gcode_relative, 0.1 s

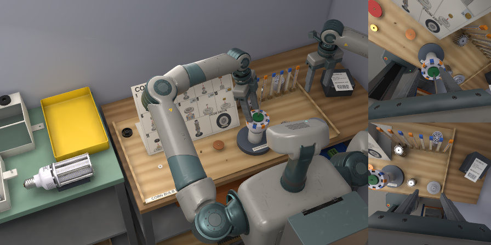R 494 -415 247, 0 0 -100, -1 -100 0, 72. L 506 -141 195, -22 -21 -95, 69 -72 0, 64. Base. Camera -465 514 1468, 61 -23 -76, -38 -93 -2

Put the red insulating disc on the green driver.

T1 G91 G1 X0.1 Y0.5 Z0.2
T2 G91 G1 X4.6 Y27.6 Z-9.1 A2.3 B-2.7 C-2.4 S64.0
